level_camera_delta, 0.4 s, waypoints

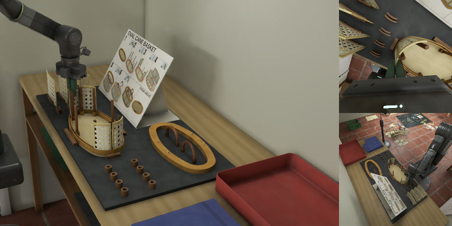R -347 708 1599, 0 100 0, 88 0 -48, 3. Base. Camera 824, 2 44 90, 100 -4 0

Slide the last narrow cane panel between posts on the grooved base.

R500508500500500500497 B500500500
